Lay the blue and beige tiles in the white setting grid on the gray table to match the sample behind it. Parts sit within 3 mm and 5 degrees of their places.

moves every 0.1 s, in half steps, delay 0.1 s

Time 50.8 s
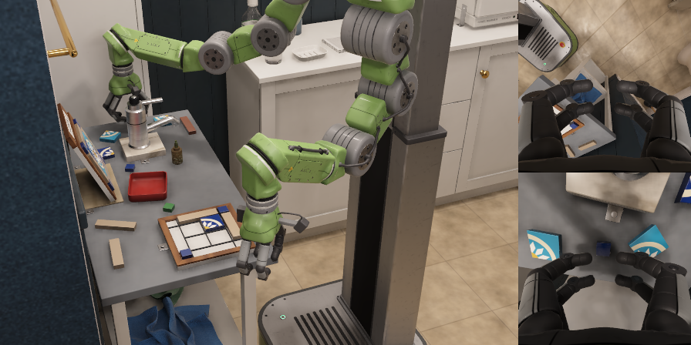C533 R399752720500600500417500444029t518477630i518523631m482523631r482478631e472689696 L500727516499600500467500406030t518523630i518477630m482477631r482523630e546693571

hold
L502500501
R504500501500502500500
R507508504500514500500
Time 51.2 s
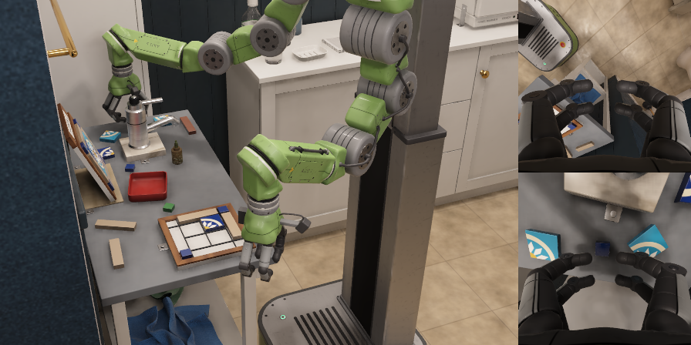C533 R398752720500600500417500444029t518477630i518523631m482523631r482478631e472689696 L501727516500600500468500405030t518523630i518477630m482477631r482523630e547692571

R508516509500524500500
R505522506500520500500
R502526501
R501524498
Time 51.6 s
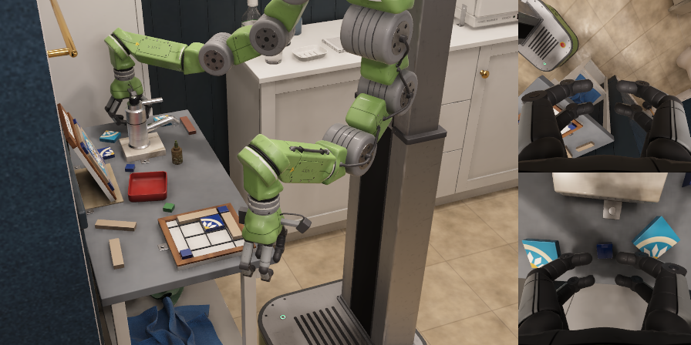C533 R399757722501600500411500455029t518477630i518523631m482523631r482478631e472690697 L501727516500600500468500405030t518523630i518477630m482477631r482523630e547692571

R502518499
R502508499
hold
hold
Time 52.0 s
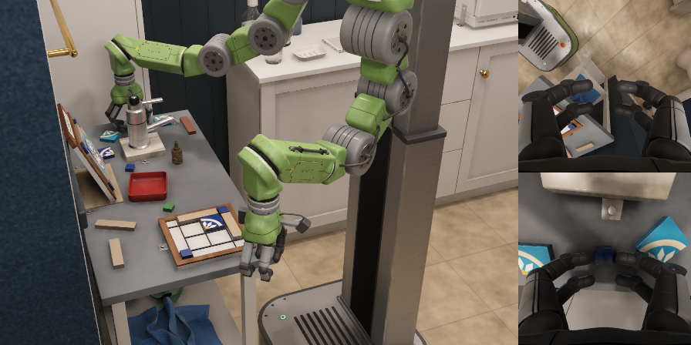C533 R399760721500600500411500455029t518477630i518523631m482522631r482478631e472691697 L501727516500600500468500405030t518523630i518477630m482477631r482523630e547692571

R502498501t500502500i500497500m500497500r500503500
R502500501t500504500i500495500m500495500r500505500
Rt500504500i500495500m500495500r500505500
Rt500504500i500495500m500495500r500505500
Rt500503500i500496500m500496500r500504500
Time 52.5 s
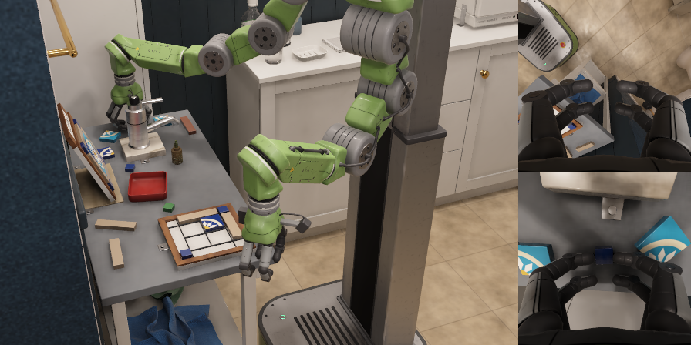C533 R399760722501600500411500455021t518481631i518518631m482518631r482482631e472691697 L501727516500600500468500405030t518523630i518477630m482477631r482523630e547692571

Rt500503500
Rt500501499i500496498m500496498r500504498
Rt500501498i500495497m500496497r500504497
Rt500503498i500492497m500494498r500506498
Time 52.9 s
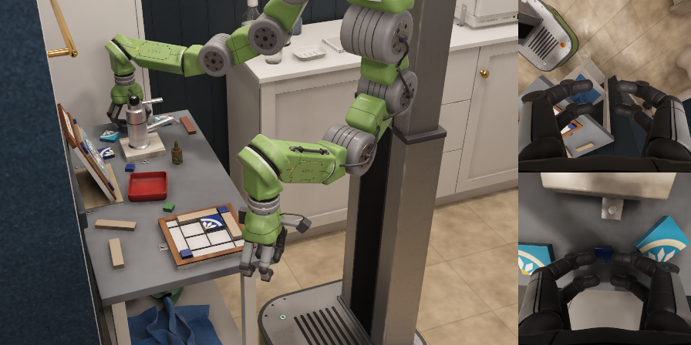C533 R399760722500600500411500455018t518482631i518516631m482514630r482486630e472691697 L501727516500600500468500405030t518523630i518477630m482477631r482523630e547692571

Rt500505498m500495498r500505498
R502486501i500492497m500496499r500504499
R501474498499498502500t500507497i500491496m500496498r500504498
R493454490499490502500t500508497i500489495m500495499r500505499
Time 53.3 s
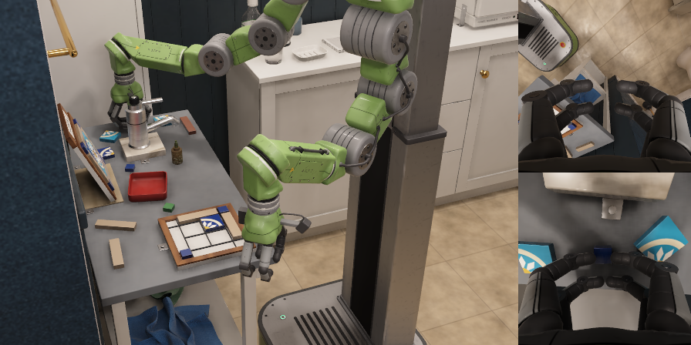C533 R399758722500600500411500455018t518482631i518515631m482509628r482491628e472691697 L501727516500600500468500405030t518523630i518477630m482477631r482523630e547692571

R483440478500478500500
R471430456500458500500t500506497i500491496m500500501r500500501
R466430432501442498500t500505497i500492497m500502501r500498501
R469438414499432498500i500494497m500503501r500497501
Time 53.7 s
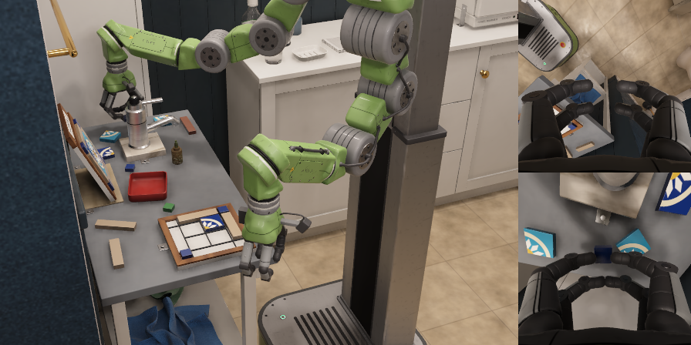C533 R394746715500600500423500436017t518482632i518516631m482507628r482493628e470687695 L501727516500600500468500405030t518523630i518477630m482477631r482523630e547692571

R477450406498428499500t500504498i500494498m500503501r500497501
R489462401498426499500t500503498i500495497m500503501r500497501
R501470396498426499500t500502499i500495498m500502501r500498501
R514480394498428499500m500502501r500498501
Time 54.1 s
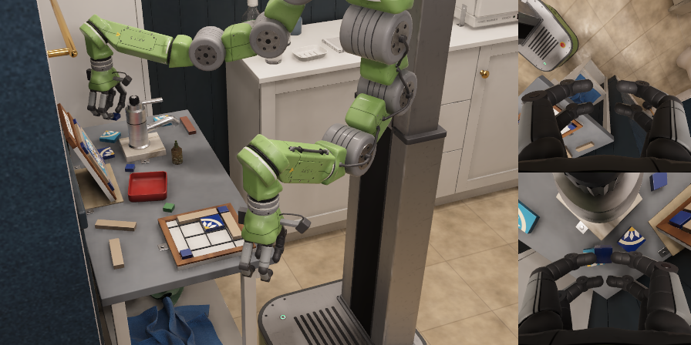C533 R390736694501600500467500406018t518482631i518516632m482510629r482490629e466682687 L501727516500600500468500405030t518523630i518477630m482477631r482523630e547692571

R521490392498432499500i500496498
R530500390500436500500
R537506388498444499500
R545512388498456499500
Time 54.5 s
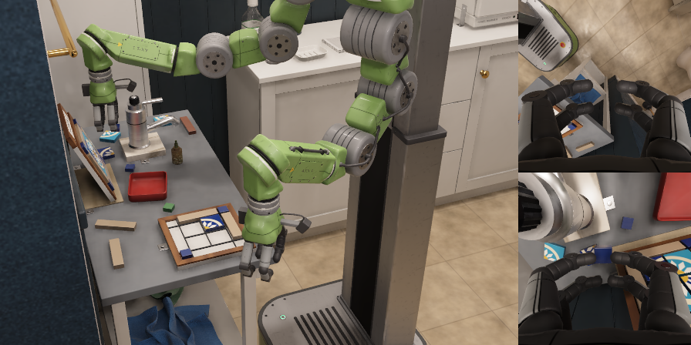C533 R395735671501600500516500401018t518482631i518516632m482511630r482489630e470683677 L501727516500600500468500405030t518523630i518477630m482477631r482523630e547692571

R551516390500468500500e535514458
R555520391500482500500m500501501e535516458
R555522391t500502499e532520461
R557524391r500499501e530520461
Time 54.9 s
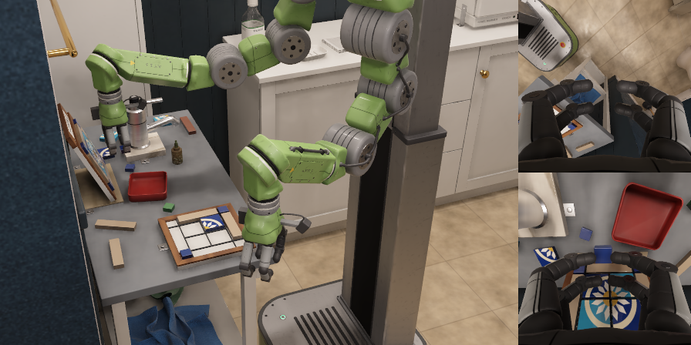C533 R406739647501600500535500407018t518482631i518516632m482512630r482489630e478686668 L501727516500600500468500405030t518523630i518477630m482477631r482523630e547692571

R558522392
R558518392
R560516393i500497499
R562512393499500502500
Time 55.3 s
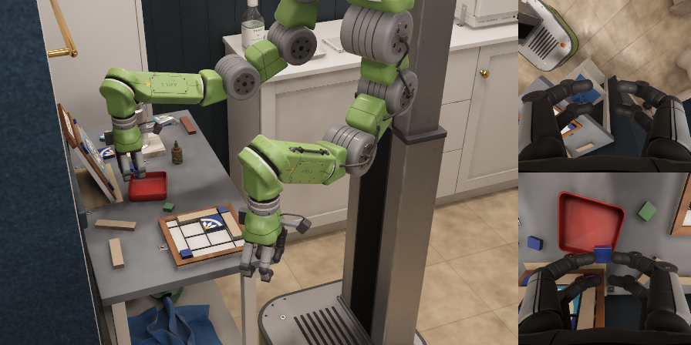C533 R418744623501600501535500406018t518482631i518515632m482512631r482488631e485690660 L501727516500600500468500405030t518523630i518477630m482477631r482523630e547692571

R567512397
R572514402
R574516409
R561524432
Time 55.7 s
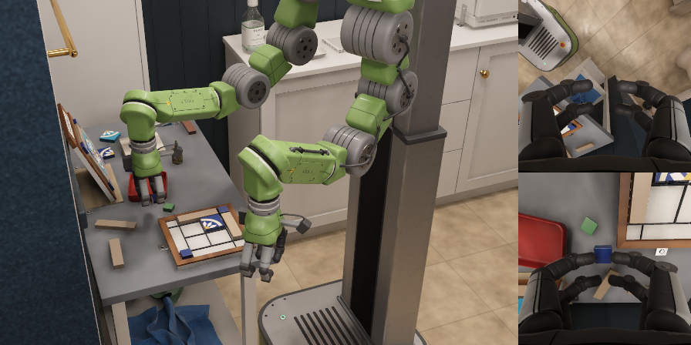C533 R433747601500600501535501406018t518482631i518516632m482512631r482488631e490693651 L501727516500600500468500405030t518523630i518477630m482477631r482523630e547692571

R541528460
R522518483
R507506498
hold
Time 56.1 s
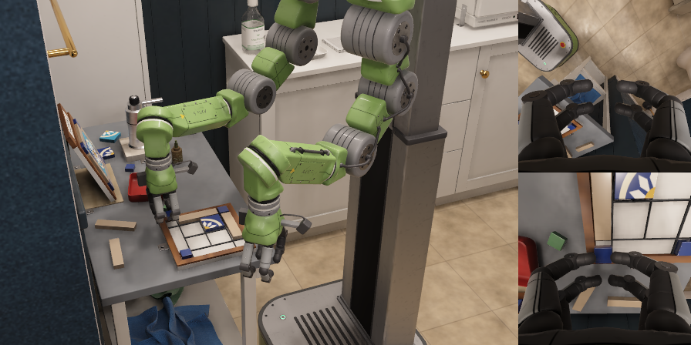C533 R440751593500600501535501406018t518482631i518516632m482512631r482488631e494695648 L501727516500600500468500405030t518523630i518477630m482477631r482523630e547692571

hold
hold
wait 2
R499498504
hold
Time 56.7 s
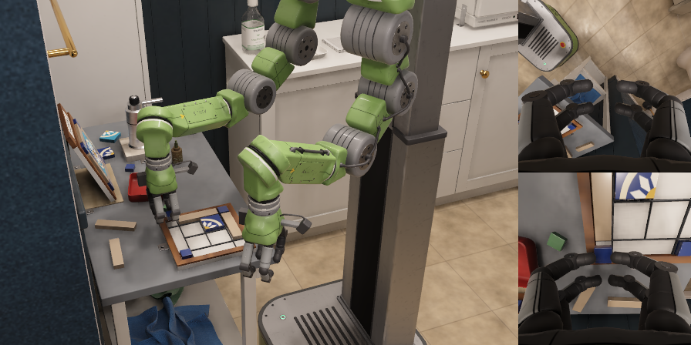C533 R440752593500600500535500406018t518482631i518516632m482512631r482488631e494695648 L501727516500600500468500405030t518523630i518477630m482477631r482523630e547692571

hold
hold
R502512501
R500524500
R500524500498502501500
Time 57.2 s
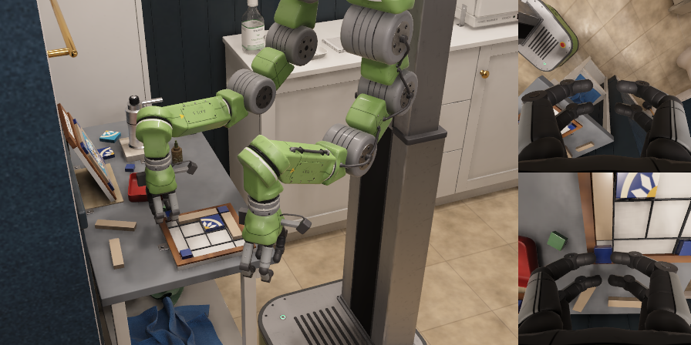C533 R440753593500600500535500406018t518482631i518516632m482512631r482488631e494695648 L501727516500600500468500405030t518523630i518477630m482477631r482523630e547692571

R499516502
R501508502500500500500
R501504502
hold
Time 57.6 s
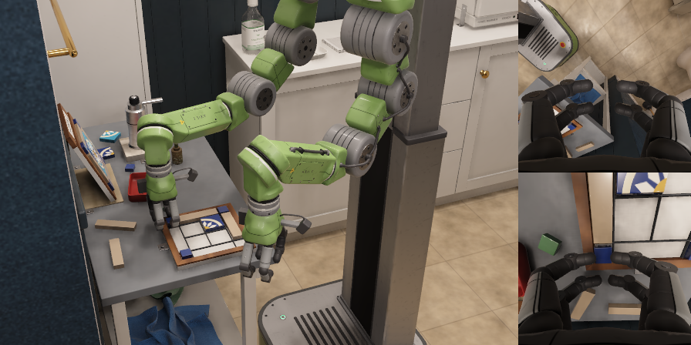C533 R440757593500600500535500406018t518482631i518516632m482512631r482488631e494696648 L501727516500600500468500405030t518523630i518477630m482477631r482523630e547692571

R501502502
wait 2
Rt500501500i500498500
R501504502t500500501i500499500
Rt500499500i500501500m500501500r500499500
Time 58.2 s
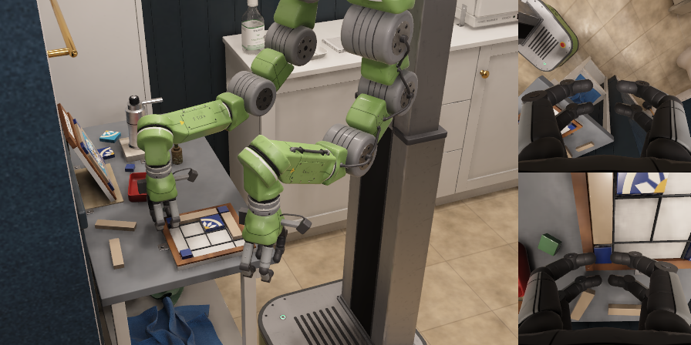C533 R440757593500600500535500406018t518482631i518515632m482512631r482488631e494696648 L501727516500600500468500405030t518523630i518477630m482477631r482523630e547692571

Rt500498500i500502500m500502500r500498500
Rt500497500i500503500m500503500r500497500
Rt500496500i500504500m500504500r500496500
Rt500494500i500508500m500509500r500491500
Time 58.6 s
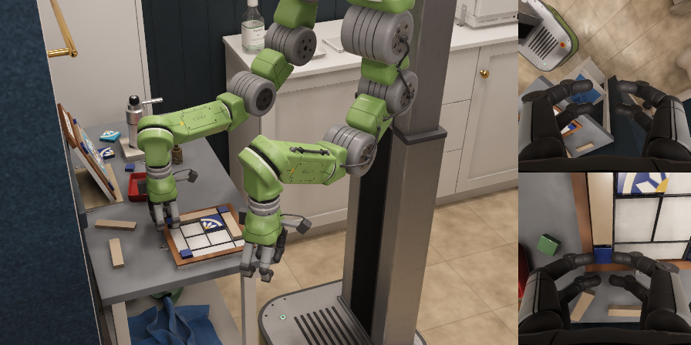C533 R440757593500600500535500406021t518480631i518517631m482514631r482486631e494696648 L501727516500600500468500405030t518523630i518477630m482477631r482523630e547692571

Rt500497499i500506499
Rt500500499i500504499
Ri500501499
hold
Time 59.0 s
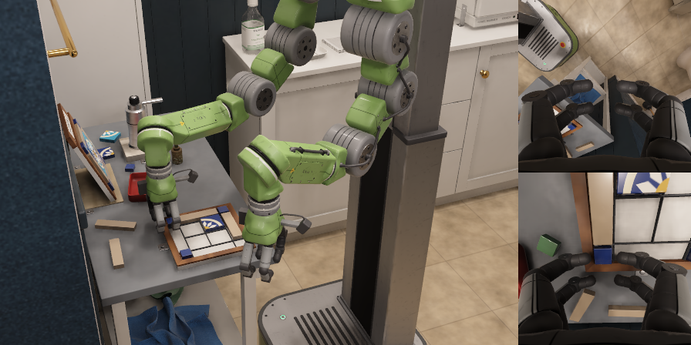C533 R440757593500600500535500406032t518476631i518523631m482522631r482478631e494697648 L501727516500600500468500405030t518523630i518477630m482477631r482523630e547692571

hold
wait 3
R501484502
R499470502
R484460504500504500500
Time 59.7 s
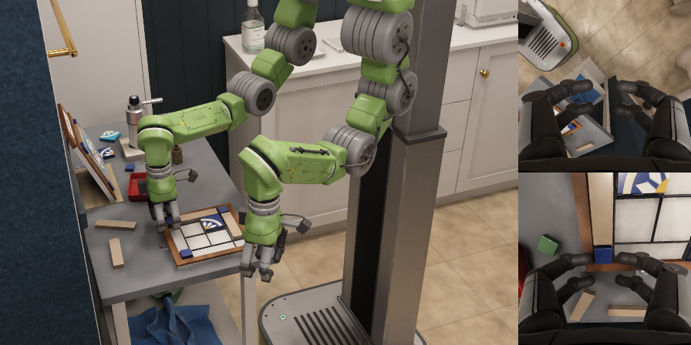C533 R440756593500600500535500406030t518477630i518523630m482523631r482477631e494696648 L501727516500600500468500405030t518523630i518477630m482477631r482523630e547692571

R467458507500510500500
R435470508500524500500
R411488512500538500500
R400500513500546500500
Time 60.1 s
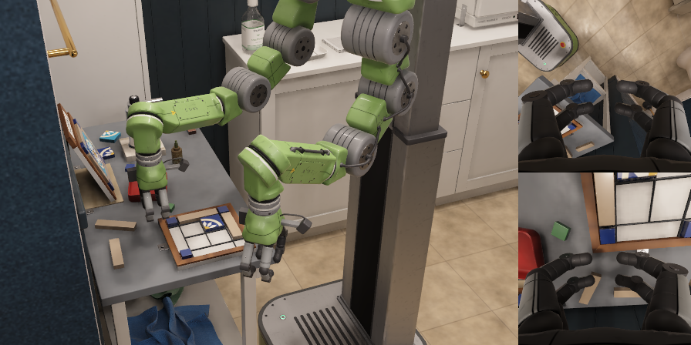C533 R433749594500600500526500403030t518477630i518523630m482523631r482477631e489692646 L501727516500600500468500405030t518523630i518477630m482477631r482523630e547692571

R403508511499548502500
R424514509499540502500
R450516508498528501500
R477512506498514501500
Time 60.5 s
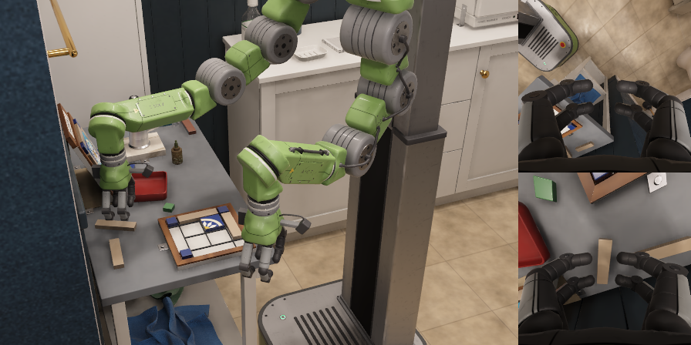C533 R413751595501600501494501400030t518477630i518523630m482523631r482477631e474684641 L500727516500600500468500405030t518523630i518477630m482477631r482523630e547692571

R495502503
R501498502
R501498502499500502500
R501504502
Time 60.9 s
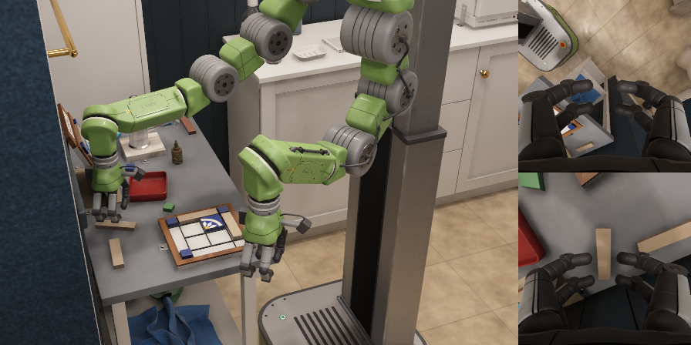C533 R409752596500600500488500401030t518477630i518523630m482523631r482477631e472682641 L501727516500600500468500405030t518523630i518477630m482477631r482523630e547692571

R501522502500502500500
R501540502
R501538504
R501522502499500502500
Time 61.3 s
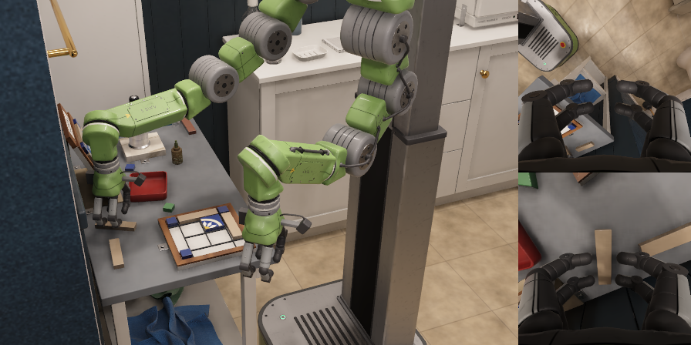C533 R409757596500600500487500401030t518477630i518523630m482523631r482477631e471683641 L501727516500600500468500405030t518523630i518477630m482477631r482523630e547692571

hold
R503500503
hold
hold
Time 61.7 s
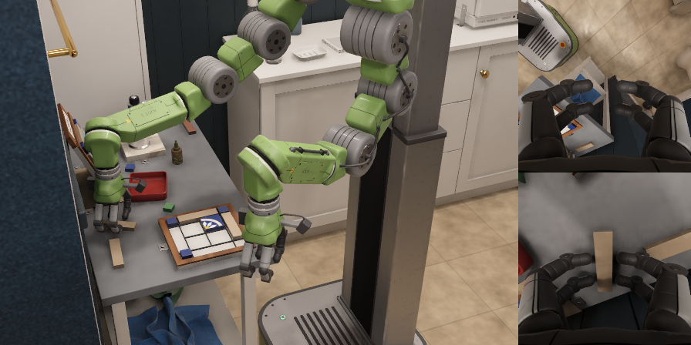C533 R409760596500600500487500401030t518477630i518523630m482523631r482477631e471683641 L501727516500600500468500405030t518523630i518477630m482477631r482523630e547692571

R501500502t500504500i500497500m500497500r500503500
Rt500506500i500495500m500495500r500505500
R501500502m500495500r500505500
Ri500495500m500495500r500505500
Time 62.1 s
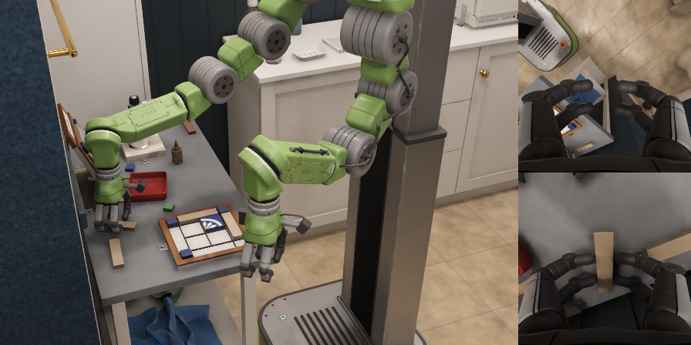C533 R409760596500600500487500401023t518481630i518520630m482520631r482480631e471683641 L501727516500600500468500405030t518523630i518477630m482477631r482523630e547692571

Rt500502500i500495500m500495500r500505500
Rt500497500i500495500m500499500r500501500
Rt500500499i500496498m500495497r500506497
Ri500496497m500495497
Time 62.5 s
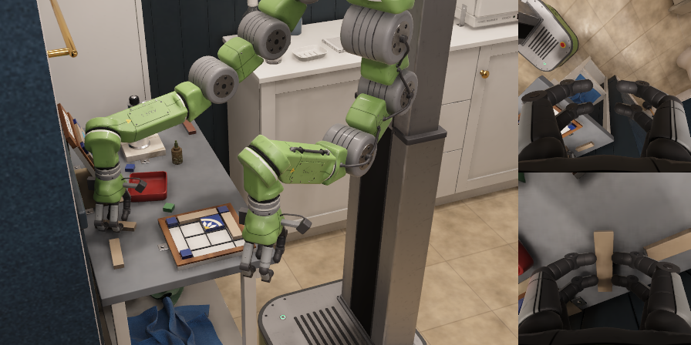C533 R409760596499600500487500401019t518482630i518517631m482517631r482483631e471683641 L501727516500600500468500405030t518523630i518477630m482477631r482523630e547692571

Rt500502499
R501498502t500502499i500496497m500494497
R501488502i500495498r500507497
R504474501500498500500t500503498i500494497m500493496r500508496
R518456495500490500500t500504498i500493497m500492496r500509495
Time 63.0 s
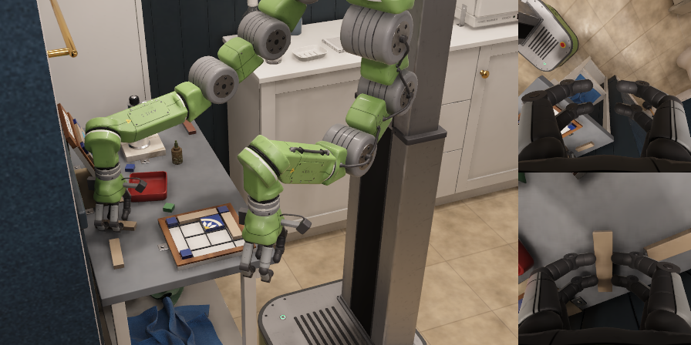C533 R409760596500600500487500401018t518482630i518516630m482517630r482482631e471683641 L501727516500600500468500405030t518523630i518477630m482477631r482523630e547692571

R537448488500476500500m500491496r500510495
R554456480500446500500t500505497i500492496m500490495r500511494
R565470475500420500500i500491495r500512494
R570484474502406499500t500506497i500490495m500489494r500513493
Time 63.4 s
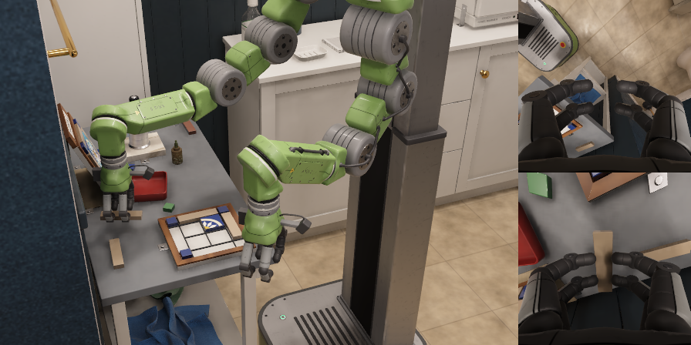C533 R416751593499600500508500400018t518482630i518516630m482517630r482483631e477686642 L501727516500600500468500405030t518523630i518477630m482477631r482523630e547692571

R566490473502404499500m500488494
R564496475501404498500t500507496i500488494m500487493r500514492
R563498477500404500500m500486492r500515492
R563502477500404500500t500508496i500487493m500485492r500516491
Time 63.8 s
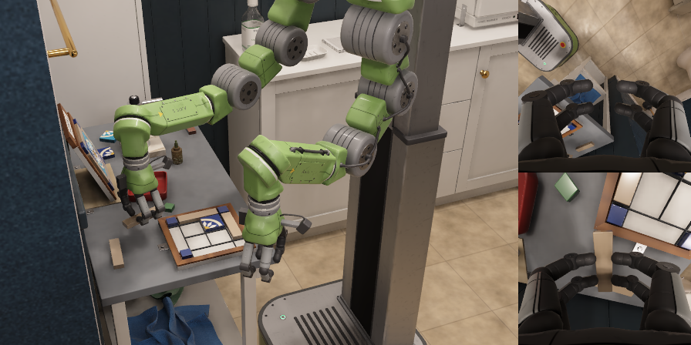C533 R430748587499600500570501429018t518482630i518516630m482517630r482483631e486689641 L501727516500600501468501405030t518523630i518477630m482477631r482523630e547692571

R561502478501404498500t500508495i500486492m500485491
R559506477501404498500t500509495i500485492m500484491r500517490
R556508479500406500500i500485491m500483490r500518489
R544510484500424500500t500510494i500484491m500482490r500519489
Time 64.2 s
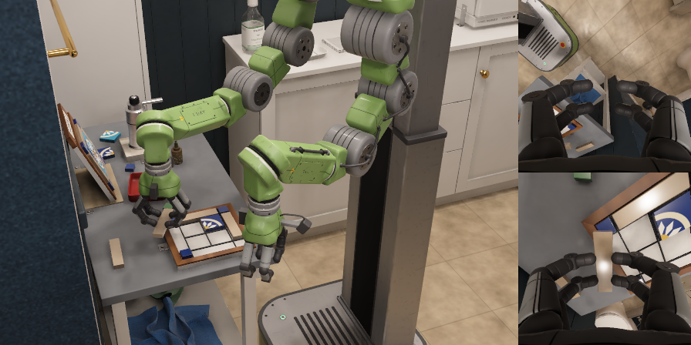C533 R443749582499600500600501492018t518482630i518516630m482517630r482482631e493690641 L501727516500600500468500405030t518523630i518477630m482477631r482523630e547692571

R531510488501446498500
R516506494499470498500
R506502502498490499500
hold
